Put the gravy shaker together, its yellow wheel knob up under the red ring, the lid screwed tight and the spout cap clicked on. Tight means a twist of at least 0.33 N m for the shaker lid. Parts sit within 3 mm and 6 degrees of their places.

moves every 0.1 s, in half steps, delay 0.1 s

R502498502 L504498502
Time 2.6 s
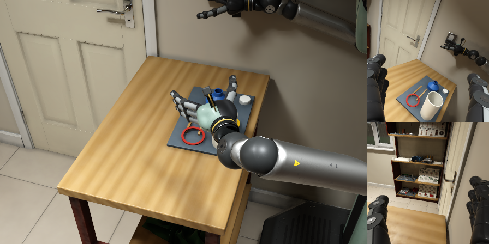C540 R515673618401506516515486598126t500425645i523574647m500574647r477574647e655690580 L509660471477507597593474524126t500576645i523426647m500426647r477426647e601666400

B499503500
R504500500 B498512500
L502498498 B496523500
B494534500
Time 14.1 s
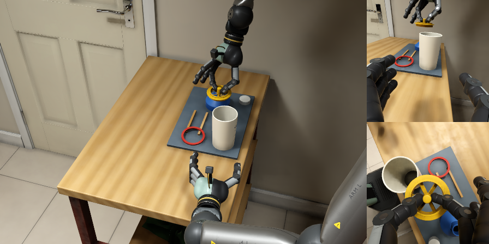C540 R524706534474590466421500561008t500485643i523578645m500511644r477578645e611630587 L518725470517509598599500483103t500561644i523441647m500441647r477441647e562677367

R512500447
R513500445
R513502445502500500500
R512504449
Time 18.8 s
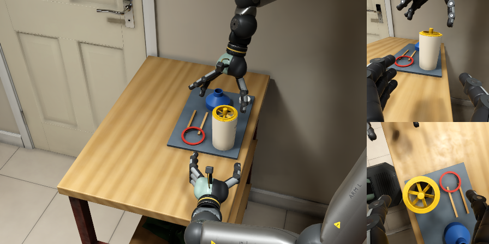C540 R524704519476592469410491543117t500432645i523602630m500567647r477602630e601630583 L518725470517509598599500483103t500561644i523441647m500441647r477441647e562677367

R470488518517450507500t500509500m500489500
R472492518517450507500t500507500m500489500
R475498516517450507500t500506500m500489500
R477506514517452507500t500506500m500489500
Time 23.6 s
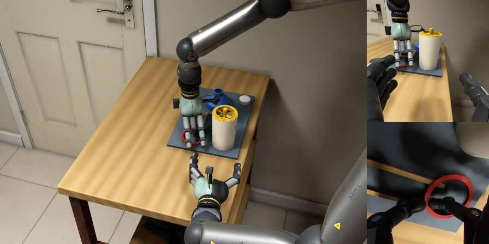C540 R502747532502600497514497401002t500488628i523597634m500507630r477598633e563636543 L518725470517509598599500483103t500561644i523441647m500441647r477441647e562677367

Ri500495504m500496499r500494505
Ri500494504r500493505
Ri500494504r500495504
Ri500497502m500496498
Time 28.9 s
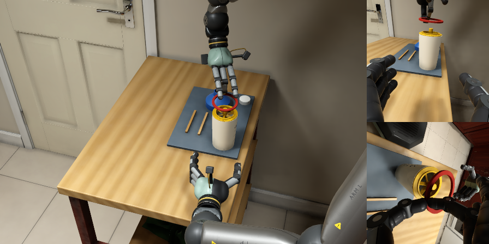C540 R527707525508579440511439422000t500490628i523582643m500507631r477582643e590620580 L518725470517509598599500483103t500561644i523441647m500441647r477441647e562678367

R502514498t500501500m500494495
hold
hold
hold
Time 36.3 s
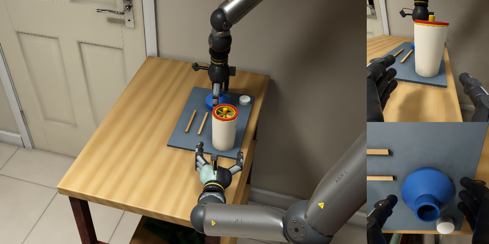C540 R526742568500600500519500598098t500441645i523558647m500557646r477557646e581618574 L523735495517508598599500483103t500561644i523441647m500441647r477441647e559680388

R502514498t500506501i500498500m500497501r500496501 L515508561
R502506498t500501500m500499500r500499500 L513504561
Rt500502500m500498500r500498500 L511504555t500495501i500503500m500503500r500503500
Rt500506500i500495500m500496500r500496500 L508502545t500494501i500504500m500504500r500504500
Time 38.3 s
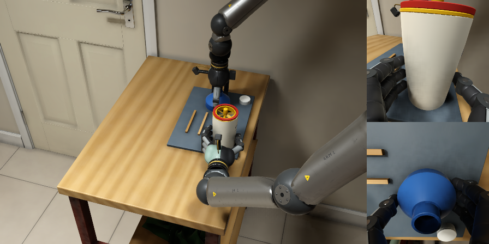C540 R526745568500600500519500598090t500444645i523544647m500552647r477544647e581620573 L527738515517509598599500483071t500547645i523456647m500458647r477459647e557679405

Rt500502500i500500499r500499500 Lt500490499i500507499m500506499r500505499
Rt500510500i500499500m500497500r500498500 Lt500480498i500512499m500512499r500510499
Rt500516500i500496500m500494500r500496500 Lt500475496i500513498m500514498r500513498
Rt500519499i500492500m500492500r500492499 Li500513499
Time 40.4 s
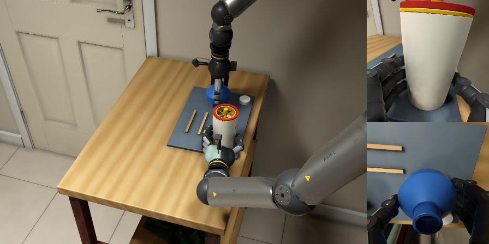C540 R526730563499600500507500600084t500448645i523544646m500550647r477544646e583610576 L527738515517509598599500483068t500545645i523459647m500460646r477461646e557679405

R498418446500466498500
R499420444500464498500
R497420442500464500500
R497424442500464500500
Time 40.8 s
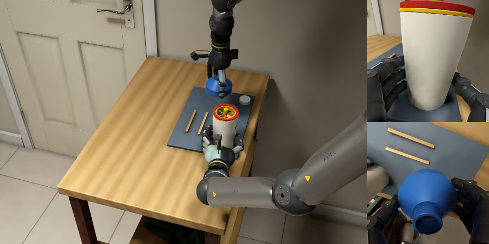C540 R525712551499600500481500598084t500448645i523544646m500550647r477544646e582598576 L527738514517509598599500483068t500545645i523459647m500460646r477461646e557679405

R497440436498464498500e478458476
R498456430498466498500
R497474438500474500500
R498488454500482500500
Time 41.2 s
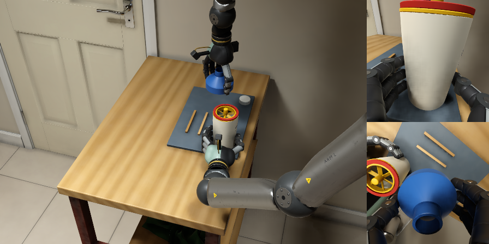C540 R524703538500600500457500590084t500448645i523544646m500550647r477544646e578591572 L527738514517509598599500483068t500545645i523459647m500460646r477461646e558680404

R500496474500490500500
hold
hold
hold
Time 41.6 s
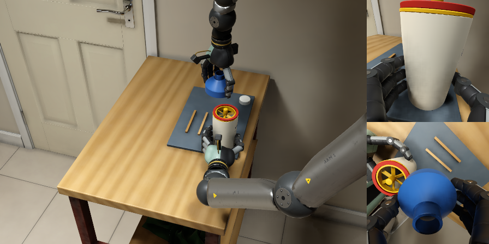C540 R524702535500600500453500588084t500448645i523544646m500550647r477544646e577591570 L527738514517509598599500483068t500545645i523459647m500460646r477461646e558680404

R505502482
R509506465500500498500
R512508453
R514508449
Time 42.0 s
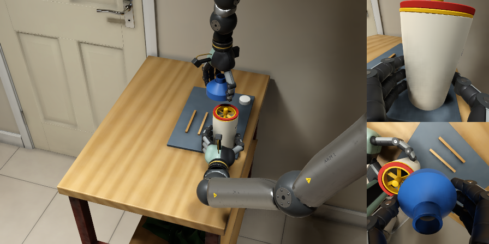C540 R525704529501600500453500589084t500448645i523544646m500550647r477544646e574592568 L527738514517509598599500483068t500545645i523459647m500460646r477461646e558680404

R514510449
R514510453
R511510459502500500500
R509512467
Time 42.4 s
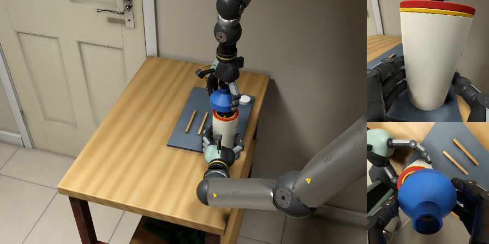C540 R528706519501600501453500588084t500448645i523544646m500550647r477544646e570594564 L527738514517509598599500483068t500545645i523459647m500460646r477461646e558680404

R506514478
R505514490
R504510496
hold
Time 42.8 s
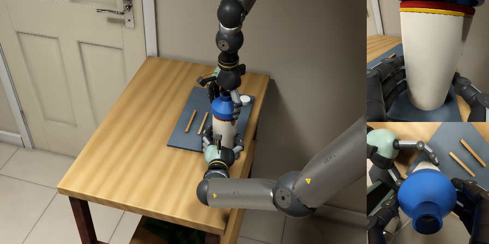C540 R529710516501600501453500589084t500448645i523544646m500550647r477544646e568596562 L527738514517509598599500483068t500545645i523459647m500460646r477461646e558680404

R502498500
hold
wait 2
R500502498
R500504498
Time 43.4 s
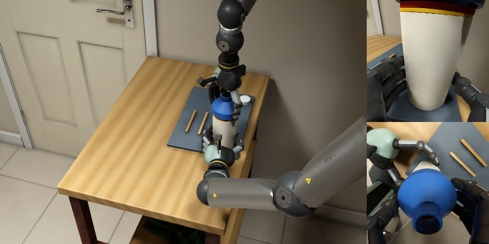C540 R529710516501600501453500589084t500448645i523544646m500550647r477544646e568596562 L527738514517509598599500483068t500545645i523459647m500460646r477461646e558680404

R500506498
R500506498
R502506496
R502506496
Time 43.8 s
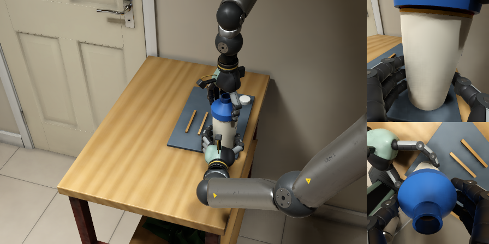C540 R528711516501600501453500589084t500448645i523544646m500550647r477544646e568597562 L527738514517509598599500483068t500545645i523459647m500460646r477461646e558680404

R502506498
R504506500
R504508500
hold
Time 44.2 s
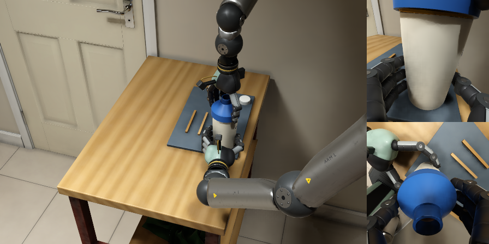C540 R528712516500600500453500588084t500448645i523544646m500549647r477543647e568598562 L527738514517509598599500483068t500545645i523459647m500460646r477461646e558680404

R502508500
R502506500502500500500
R504506500
hold
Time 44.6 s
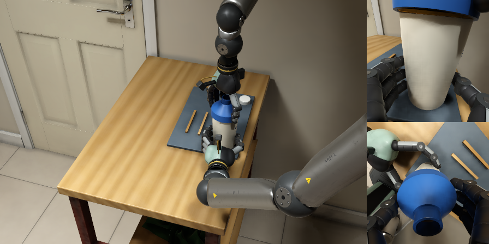C540 R528712516500600499453501588084t500448644i523543646m500549647r477543647e568598562 L527738514517509598599500483068t500545645i523459647m500460646r477461646e558680404

hold
R504500502
R504496502
R504492500
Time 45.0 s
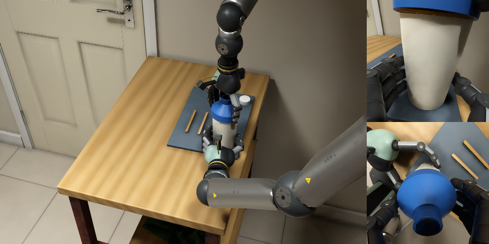C540 R528712516500600500453501588084t500448644i523543646m500549647r477543647e568598562 L527738514517509598599500483068t500545645i523459647m500460646r477461646e558680404

R502488498
hold
hold
hold
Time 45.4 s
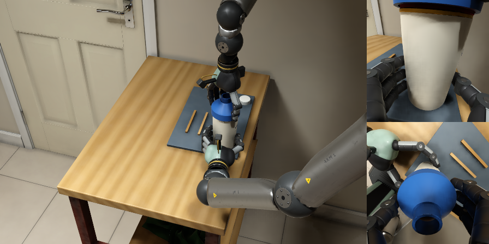C540 R528711516500600500453500588084t500448644i523543646m500549647r477543647e568597562 L527738514517509598599500483068t500545645i523459647m500460646r477461646e558680404

hold
hold
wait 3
R502502498
R502504498502500498500
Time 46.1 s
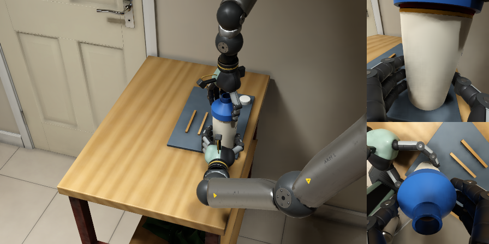C540 R528711516500600501453500588084t500448644i523543646m500549647r477543647e568597562 L527738514517509598599500483068t500545645i523459647m500460646r477461646e558680404

R502506498
R502506498
R502506498
R502504498
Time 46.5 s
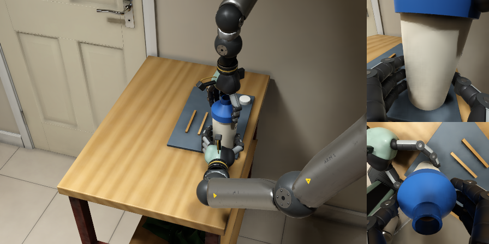C540 R528713516501600502453499588084t500448644i523543646m500549647r477543647e567598561 L527738514517509598599500483068t500545645i523459647m500460646r477461646e558680404

R502504500
R502502500
hold
hold
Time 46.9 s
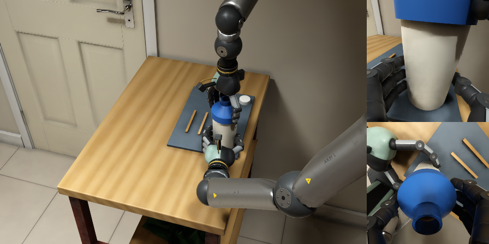C540 R528714516501600502453499588084t500448644i523543646m500549647r477543647e567599561 L527738514517509598599500483068t500545645i523459647m500460646r477461646e558680404

R502502498
R502504498
R502506498
R502504498500506500500
R502504500500532500500
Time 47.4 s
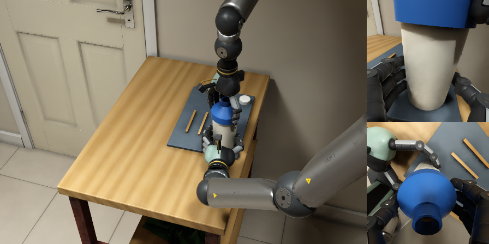C540 R528714516501600502454499589084t500448644i523543646m500549646r477543646e567599561 L527738514517509598599500483068t500545645i523459647m500460646r477461646e558680404

R504504500500562500500
R504504500500586500500
R504506500502602500500e503526506
R504506500502608500500
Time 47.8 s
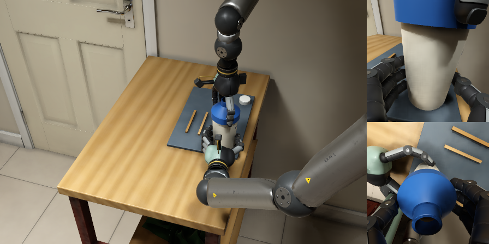C540 R528714516502600501502499600084t500448644i523543646m500549646r477543646e568604563 L527738514517509598599500483067t500545645i523459647m500460646r477461646e558680404

R504504498500608500500
R506506499500608500500
R504506498502608500500
R504504498502610500500
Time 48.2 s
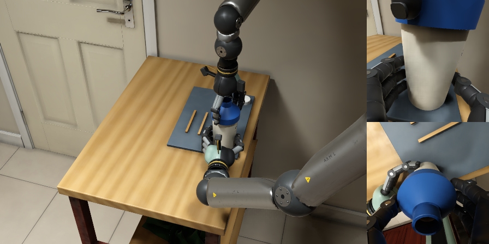C540 R529715516501600499574500567084t500448644i523543646m500549646r477543646e571609566 L527738514517509598599500483068t500545645i523459647m500460646r477461646e558680404

R504506498500608500500e509524507
R504506498500608500500
R504506498500610498500
R504506498502608498500
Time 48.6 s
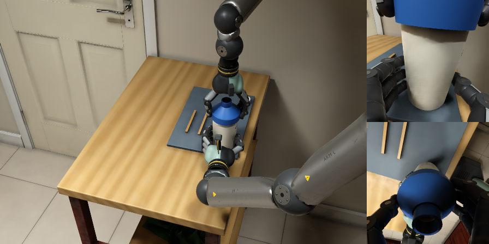C540 R529715515500600498600500493084t500448644i523543646m500549646r477543646e573614567 L527738514517509598599500483068t500545645i523459647m500460646r477461646e557679405

R502506498502608500500
R502506498502610500500e498504498
R502506498500608500500
R502506498500608500500e500510498
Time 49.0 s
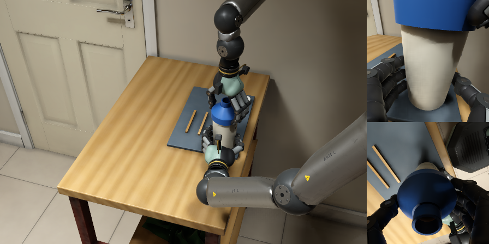C540 R528715515499600498564499423084t500448644i523543646m500549646r477543646e574616568 L527738514517509598599500483068t500545645i523459647m500460646r477461646e557680405

R502506498500608500500e496502496
R502506498502608500500e495502494
R500506498502608498500e491498491
R500506500500610498500e493496493
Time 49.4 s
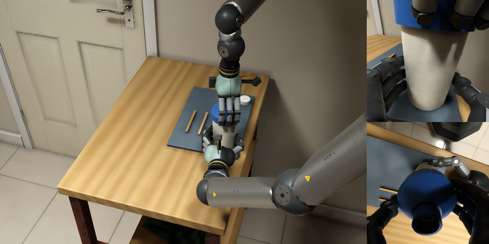C540 R528715515498600499489499401084t500448644i523543646m500549646r477543646e573616567 L527738514517509598599500483068t500545645i523459647m500460646r477461646e557679405

R502506500502610500500
R502506500502608500500e495502494
R502506502502610500500
R502506500502608500500e491494491
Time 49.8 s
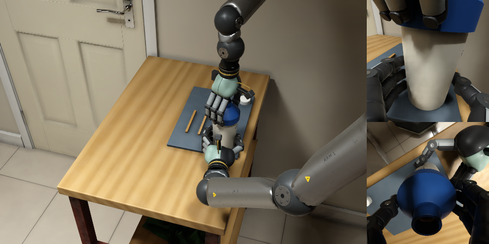C540 R528715515498600500420499440084t500448644i523543646m500549646r477543646e573616567 L527738514517509598599500483067t500545645i523459647m500460646r477461646e557679405

R504506500500608500500
R502506500500596500500e497510494
R504506502500578498500t500514500i500493500m500496500r500493499
R504506500502546498500t500505500i500498500m500499500r500497500
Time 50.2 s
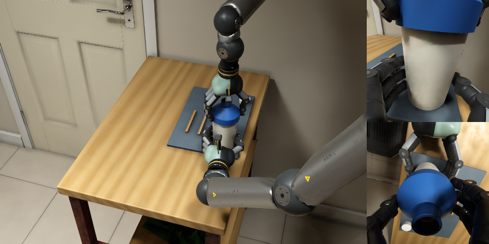C540 R528715515499600501400499509084t500447644i523543646m500549646r477543646e573616566 L527738514517509598599499483067t500545645i523459647m500460646r477461646e557679405

Rt500499500i500501500m500501500r500500501
Rr500501500
Ri500501500m500501500
Rt500499500i500501500m500501500r500501500
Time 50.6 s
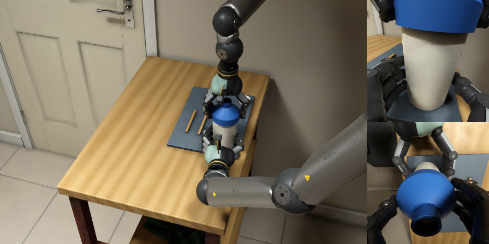C540 R528716516499600502403499522087t500445644i523545646m500550646r477544646e573617566 L527738514517509598599500483068t500545645i523459647m500460646r477461646e557679405

Rt500498500i500503500m500503500r500503500
Rt500495500i500509500m500506500r500509500
Ri500510500m500507500r500510500
Rt500498500m500504500
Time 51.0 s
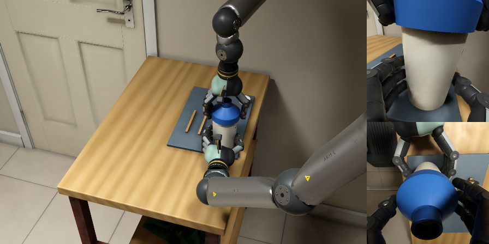C540 R528716516500600502403499523094t500443644i523550646m500554646r477550646e573617566 L527738515517509598599500483068t500545645i523459647m500460646r477461646e557679405

Ri500504500m500501500
Rt500501501m500499500
hold
hold
R502498498500496500500m500501500r500501500
